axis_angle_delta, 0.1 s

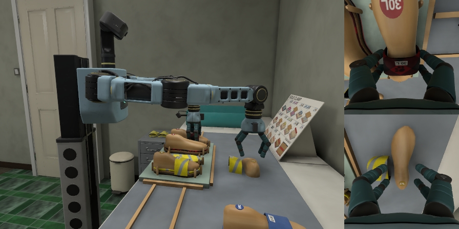R 631 -253 84, 1 0 -100, 97 -25 1, 56, tips 19 -36 131, 19 36 131, -19 36 131, -19 -36 131. L 453 10 69, 2 -1 -100, 33 94 0, 65, tips 19 41 130, 19 -41 131, -19 -47 131, -19 45 131. Base. Camera 284 -1011 366, 6 98 -17, 100 -6 0

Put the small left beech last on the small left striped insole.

right position: 0.1 0.0 0.0; gripper: 5.6; thumb: 0.0 0.0 0.0; index: 0.0 0.1 0.0; middle: 0.0 0.0 0.0; ring: 0.0 -0.1 0.0
left position: 0.0 0.0 0.8; rotation: 0.78 0.60 0.17 0.1; gripper: 5.1; thumb: 0.0 -2.2 -0.3; index: 0.0 3.4 -0.7; middle: 0.0 3.8 -0.6; ring: 0.0 -3.6 -0.6
base: 0.0 0.0 0.0
